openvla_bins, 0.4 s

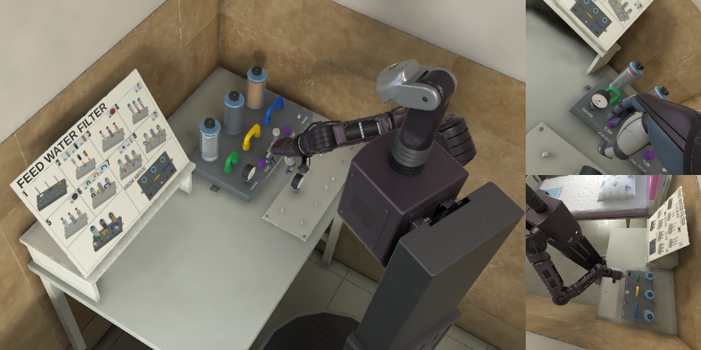R 46 -22 1716, -8 59 80, -86 -45 25, 35, tips 12 15 105, 20 63 106, 5 63 105, -8 34 55, -18 33 50. Base. Camera 1475, 7 -60 -80

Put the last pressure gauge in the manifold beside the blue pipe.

163 131 137 128 130 126 110 128 128 128 128 128 128 128 128 128 128 128 128 128 128 128 128 128 128
